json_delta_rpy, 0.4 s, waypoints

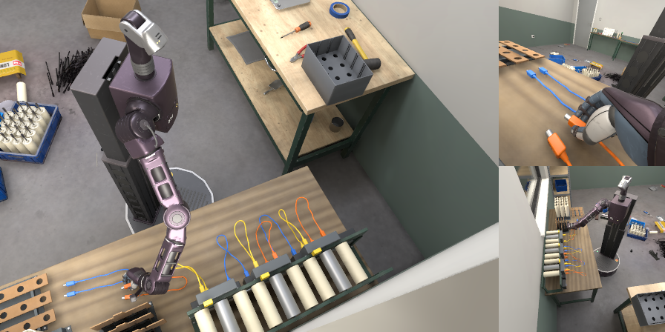R 94 -543 777, -31 -36 -88, -75 66 0, 11, tips 13 28 104, 20 53 105, 5 50 105, -8 33 52, -17 33 47. Base. Camera 497 -720 2232, -5 49 -87, 97 24 8

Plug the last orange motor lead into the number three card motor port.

{"arm": {"position": {"x": 8.0, "y": 0.4, "z": 76.8}, "rotation": {"roll": 0.1, "pitch": -0.1, "yaw": 6.9}, "grip": 0.00, "thumb": {"thumb_x": 1.0, "thumb_y": 13.9, "thumb_z": -4.5}, "index": {"index_x": -0.8, "index_y": -5.8, "index_z": -1.6}, "middle": {"middle_x": -0.7, "middle_y": -7.7, "middle_z": -3.9}, "ring": {"ring_x": 0.0, "ring_y": 0.0, "ring_z": -2.2}, "little": {"little_x": -0.1, "little_y": 0.0, "little_z": -2.2}}, "base": {"forward": 0.1, "left": 0.3, "turn_left": 0.0}}
